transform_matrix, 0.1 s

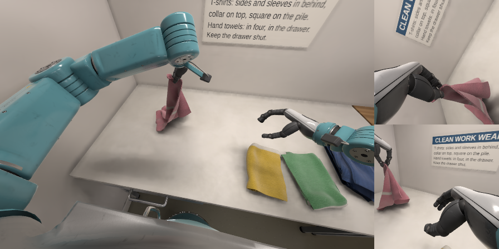R 460 -212 1042, 11 65 -75, 97 8 21, 50, tips 15 14 124, 21 79 125, 4 80 125. L 551 128 1148, 19 37 -91, -98 7 -18, 2, tips 14 -37 125, 21 -53 126, 4 -55 126. Base. Head 10 50. Camera 132 13 1394, 63 11 -77, 18 -98 0
right matrix: -0.198 0.974 0.109 0.460 0.752 0.080 0.654 -0.212 0.629 0.211 -0.748 1.042; gripper: 0.050; thumb: 0.015 0.014 0.124; index: 0.021 0.079 0.125; middle: 0.004 0.080 0.125
left matrix: 0.004 -0.981 0.194 0.551 -0.925 0.070 0.373 0.128 -0.380 -0.181 -0.907 1.148; gripper: 0.002; thumb: 0.014 -0.037 0.125; index: 0.021 -0.053 0.126; middle: 0.004 -0.055 0.126
base: 0.000 0.000 0.000
head: 0.176 0.873

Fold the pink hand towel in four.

right matrix: -0.198 0.974 0.109 0.460 0.752 0.080 0.654 -0.212 0.628 0.212 -0.749 1.042
left matrix: 0.031 -0.982 0.188 0.535 -0.915 0.048 0.402 0.123 -0.403 -0.184 -0.896 1.179; gripper: 0.000; thumb: 0.020 -0.078 0.104; index: 0.019 -0.028 0.112; middle: 0.005 -0.041 0.118
